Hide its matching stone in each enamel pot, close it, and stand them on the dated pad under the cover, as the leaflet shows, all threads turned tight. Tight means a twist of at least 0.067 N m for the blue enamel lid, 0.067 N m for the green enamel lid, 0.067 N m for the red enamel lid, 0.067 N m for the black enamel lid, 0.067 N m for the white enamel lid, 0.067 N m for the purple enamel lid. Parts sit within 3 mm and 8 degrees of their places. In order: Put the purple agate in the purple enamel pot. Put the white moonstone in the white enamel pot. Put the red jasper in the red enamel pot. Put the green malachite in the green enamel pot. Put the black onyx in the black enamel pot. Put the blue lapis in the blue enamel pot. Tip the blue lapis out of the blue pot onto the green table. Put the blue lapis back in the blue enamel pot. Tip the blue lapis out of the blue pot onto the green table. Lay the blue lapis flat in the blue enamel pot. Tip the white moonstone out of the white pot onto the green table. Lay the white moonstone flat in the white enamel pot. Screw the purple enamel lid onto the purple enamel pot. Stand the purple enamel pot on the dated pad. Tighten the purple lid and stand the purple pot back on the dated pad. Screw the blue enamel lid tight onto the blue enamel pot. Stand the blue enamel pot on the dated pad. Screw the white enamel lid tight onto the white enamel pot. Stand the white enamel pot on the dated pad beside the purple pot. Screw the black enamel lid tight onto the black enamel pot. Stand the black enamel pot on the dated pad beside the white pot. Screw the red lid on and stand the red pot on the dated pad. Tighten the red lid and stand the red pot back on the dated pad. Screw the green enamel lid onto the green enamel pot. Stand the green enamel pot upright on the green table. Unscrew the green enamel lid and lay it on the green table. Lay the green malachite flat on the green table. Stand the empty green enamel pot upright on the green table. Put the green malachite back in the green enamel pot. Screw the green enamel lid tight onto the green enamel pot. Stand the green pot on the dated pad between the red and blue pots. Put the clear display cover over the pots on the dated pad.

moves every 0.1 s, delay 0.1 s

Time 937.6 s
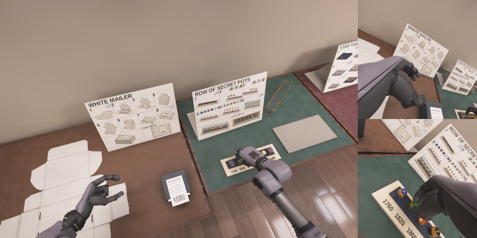C560 R577706310506599510447495584011t515534624i522561625m505560625r488543556l472540551e607637209 L441658273584543534546477414048t515485624i523422626m505422626r489460566l473463559e428641154 E483560

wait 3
Rt501507498i500497499m500497499
Rt500499500i500499500m500499500
Ri500501500m500501500
hold
Rt500499500i500501500m500501500
Ri500501500m500501500
Rt500495500i501505500m500505500
Rt500494500i501506500m500507500r500498504l500499504
Rm500505500r500499505l501497505
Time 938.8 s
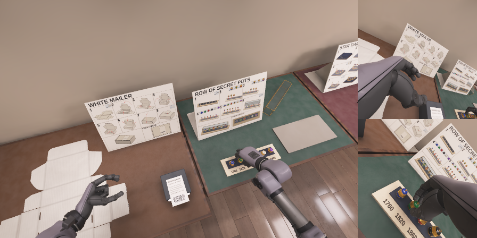C560 R577706310506599510447495584021t515529625i522566625m505564625r488543556l472540551e606638209 L441658273584543534546477414048t515485624i523422626m505422626r489460566l473463559e428641154 E483560

R500500500i500501500r500499505l501498506
Rr500499505l500499504
Rr500499504l500500503
Rr500499503
Rl500500501
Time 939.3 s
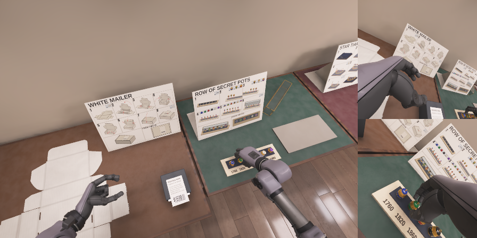C560 R577706310506599510447495584027t515526625i522568625m505568625r489540565l473538559e606638209 L441658273584543534546477414048t515485624i523422626m505422626r489460566l473463559e428641154 E483560

Rr500500501
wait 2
R501490501t500496500i500503500m500504500
R506479504500499500500t500493500i501507500m500507500
R520474512498495501500t500490500i501510500m500510500
R533476521497491501500t500489500i501511500m500510500
R543478528495488501500t500489500i501510500m500511500
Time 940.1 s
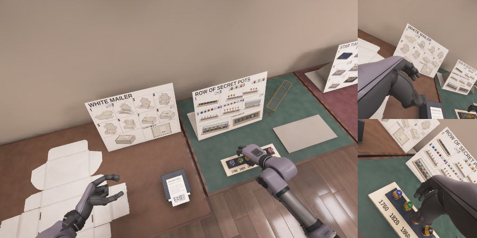C560 R580700311505599509444495583041t515519625i523575625m505575625r489540566l473538559e615632213 L441658272584543534546477414048t515485624i523422626m505422626r489460566l473463559e428641154 E483560

R547482530495487502500t500490500i501510500m500510500
R548484531495487502500
R545486530495488503500
R535489524496490503500
R524494516498494502500
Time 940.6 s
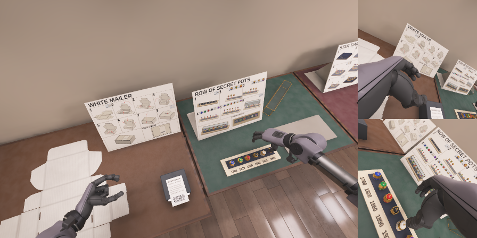C560 R604690326502600502428500569067t515506625i524588625m505588625r489540566l473538559e633609236 L441658273584543534546477414048t515485624i523422626m505422626r489460566l473463559e428641154 E483560

R513498508499497501500
hold
hold
R500501499
hold
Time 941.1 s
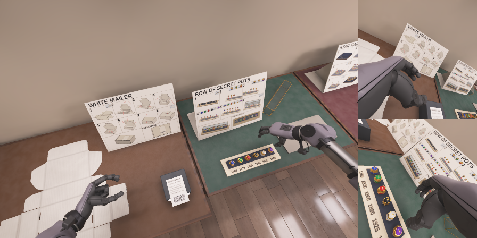C560 R610689330499600500424500565067t515506625i524588625m505588625r489540566l473538559e632609242 L441658273584543534546477414048t515485624i523422626m505422626r489460566l473463559e428641154 E483560

B503496500
B509488500
B516478500
B523469500
B529461500
